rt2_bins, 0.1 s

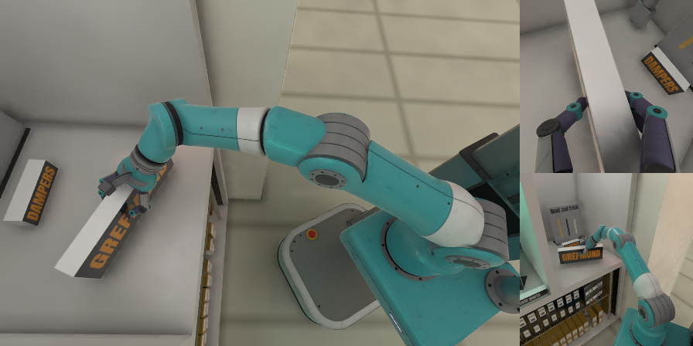R 595 -358 105, 71 7 -70, 40 -86 31, 37, tips 0 -31 122, 10 20 123, -10 20 123. Camera 441 -92 641, -23 -34 -91, -89 46 6

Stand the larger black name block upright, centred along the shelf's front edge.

0 116 134 130 130 131 141 201 128 128 128 128 128 128 128 128 128
